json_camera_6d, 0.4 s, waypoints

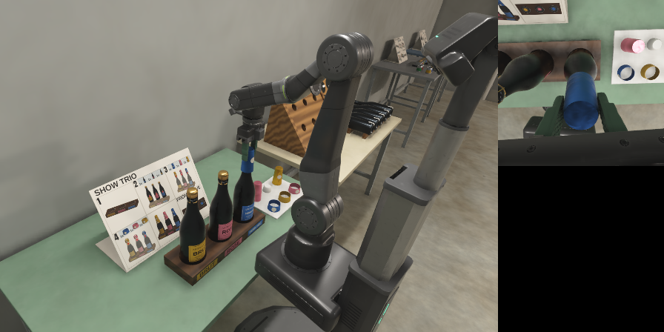R 0 -41 1139, -8 85 52, 55 -39 73, 42. Base. Camera 1609, 9 -85 -52
{"arm": {"position": [0.000, -0.041, 1.139], "rotation": [-0.828, -0.349, 0.439, 0.555, -0.393, 0.733], "gripper": 0.042}, "base": [0.000, 0.000, 0.000]}

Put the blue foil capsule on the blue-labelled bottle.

{"arm": {"position": [-0.004, -0.012, 1.156], "rotation": [-0.828, -0.351, 0.438, 0.555, -0.393, 0.733], "gripper": 0.033}, "base": [0.000, 0.000, 0.000]}
